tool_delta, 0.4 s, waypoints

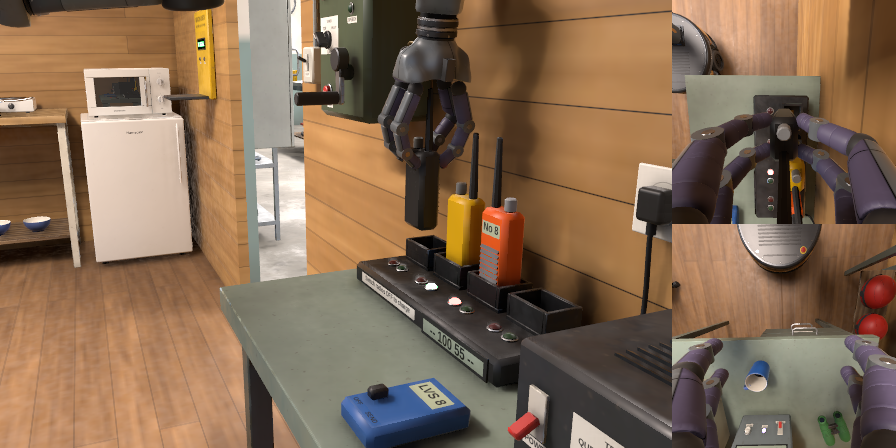R -586 82 454, 0 100 0, 93 0 37, 151, tips 22 -87 176, 22 87 176, -22 87 176, -22 -87 176. L 134 147 994, -7 99 15, 94 1 35, 29, tips 22 24 175, 22 -25 175, -22 -24 175, -22 25 175. Camera 364, 0 25 97, 100 1 0

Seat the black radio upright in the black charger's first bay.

R500500500500500500500 L499521512499500500485t500476490i500534485m500534484r500467486
